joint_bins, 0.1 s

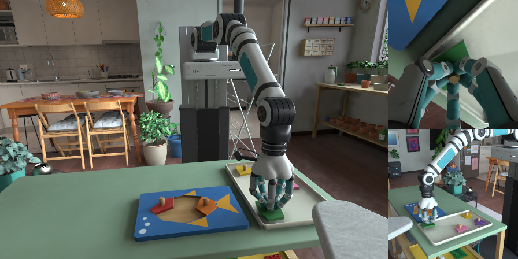R joints -10 83 46 0 51 -80, 742 129 40, 0 0 -100, -1 100 0, 11, tips 0 -13 146, 13 -5 146, 8 11 145, -8 10 146, -12 -4 146. Torso joints 809. Base. Camera 1299 -79 416, -96 1 -28, 2 100 -3

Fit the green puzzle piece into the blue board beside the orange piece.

128 123 133 128 128 128 0 128 128 128 128 128 128 128 128 128 128 128 128 128 128 128 128 128 128 128
